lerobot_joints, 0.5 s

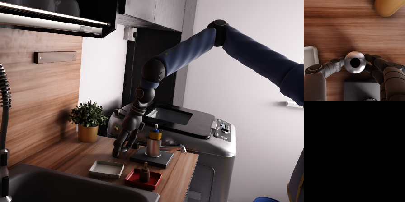R joints 119 35 -128 111 -59 -3 -105, 809 -210 29, 31 -2 -95, -5 -100 1, 49, tips 0 -36 176, 15 36 178, -15 36 178. Torso joints 637. Camera 400 975 490, 24 -95 -19, -96 -26 11
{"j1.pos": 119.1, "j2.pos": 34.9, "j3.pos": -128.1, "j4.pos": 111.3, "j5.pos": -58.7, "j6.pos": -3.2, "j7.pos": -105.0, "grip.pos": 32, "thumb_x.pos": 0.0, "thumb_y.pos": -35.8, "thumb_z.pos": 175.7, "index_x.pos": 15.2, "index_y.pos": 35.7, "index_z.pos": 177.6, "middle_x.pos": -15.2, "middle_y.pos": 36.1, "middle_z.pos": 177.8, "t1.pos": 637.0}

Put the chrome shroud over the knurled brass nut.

{"j1.pos": 123.8, "j2.pos": 38.2, "j3.pos": -122.0, "j4.pos": 114.0, "j5.pos": -66.4, "j6.pos": 1.8, "j7.pos": -104.8, "grip.pos": 23, "thumb_x.pos": 0.0, "thumb_y.pos": -2.2, "thumb_z.pos": 163.8, "index_x.pos": 15.2, "index_y.pos": 8.2, "index_z.pos": 169.8, "middle_x.pos": -15.2, "middle_y.pos": 7.6, "middle_z.pos": 169.8, "t1.pos": 636.1}
